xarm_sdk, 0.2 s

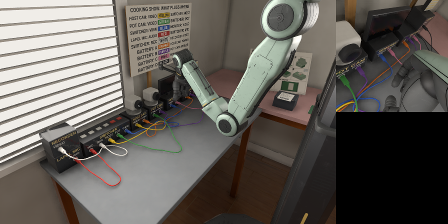R 519 -163 138, 5 23 -97, 25 -95 -21, 10, tips 22 36 129, 24 77 131, 8 52 89, -14 49 80. Base. Camera 24 727 635, 46 -75 -48, -85 -53 1
arm.set_servo_cartesian([519.4, -162.9, 138.3, -167.9, -5.8, 13.4])
arm.set_gripper_position(73)
arm.move_thumb(22.0, 35.8, 128.7)
arm.move_index(23.5, 77.3, 130.5)
arm.move_middle(7.5, 52.3, 89.4)
arm.move_ring(-13.6, 48.5, 79.9)
base.move(0.0, 0.0, 0.0)

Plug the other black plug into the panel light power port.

finish()
